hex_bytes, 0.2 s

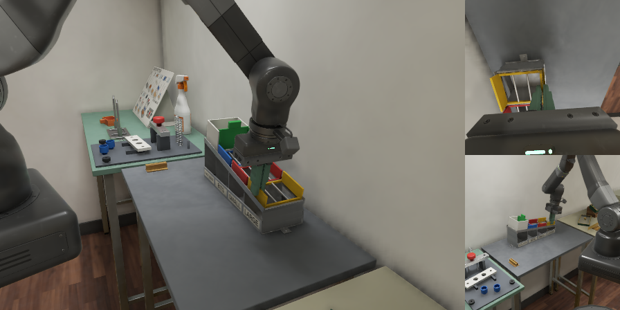R 57 292 614, -8 98 16, -90 0 -44, 3. Base. Camera 381, 1 34 94, 100 -1 0

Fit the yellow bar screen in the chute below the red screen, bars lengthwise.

7FE80181C800800800FFF800800800
